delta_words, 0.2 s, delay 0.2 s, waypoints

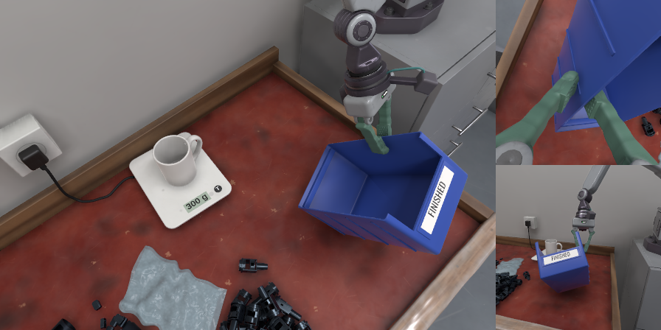R 203 517 376, 33 90 -29, -61 -3 -79, 3. Camera 716, -5 83 55, 100 6 0

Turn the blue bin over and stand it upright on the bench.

R right 11 down 5 near 3 tipaway 10 ccw 1 tipleft 15 close 3
